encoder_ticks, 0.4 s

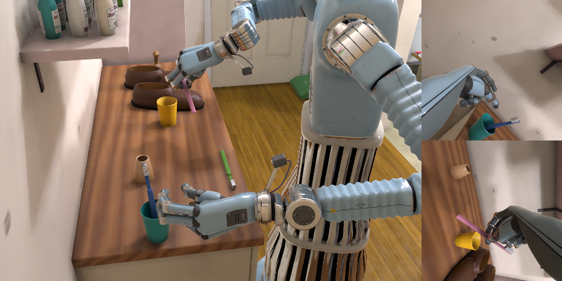R joints 64 46 -70 135 18 -98 43, 475 -61 177, 28 -54 -79, 85 53 -6, 8, tips 17 77 126, 26 102 127, 7 102 127, -10 65 58, -22 63 51. L joints -45 45 24 118 39 5 100, 359 465 191, 75 -65 -11, -66 -76 1, 28, tips 16 -67 126, 26 -111 127, 7 -111 128, -9 -63 71, -21 -60 62. Torso joints 462. Camera 171 1079 740, 16 -82 -55, -98 -19 0
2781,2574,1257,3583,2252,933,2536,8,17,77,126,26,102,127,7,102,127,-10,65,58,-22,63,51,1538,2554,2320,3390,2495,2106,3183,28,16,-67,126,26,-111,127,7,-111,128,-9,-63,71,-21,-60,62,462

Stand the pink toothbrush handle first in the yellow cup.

2827,2628,1189,3541,2150,1008,2404,0,18,86,123,25,96,126,6,97,125,-10,65,58,-21,62,51,1538,2555,2320,3390,2495,2106,3183,28,16,-67,126,26,-111,127,7,-111,128,-10,-63,71,-20,-60,62,462
